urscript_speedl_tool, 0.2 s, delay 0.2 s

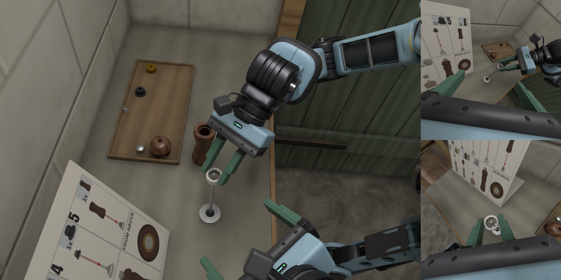R 37 587 358, -44 75 -50, -75 0 66, 31. L 67 486 193, -41 56 72, 74 -25 62, 110. Base. Camera 766, 4 80 59, 100 -5 0

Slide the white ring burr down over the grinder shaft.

speedl(in_tool([-0.102, 0.000, 0.111, 0.00, 0.00, 0.00]), a=5) # right
rq_move(202) # right
speedl(in_tool([0.000, 0.000, 0.000, 0.00, 0.00, 0.00]), a=5) # left
rq_move(0) # left
set_base([0.000, 0.000, 0.00])
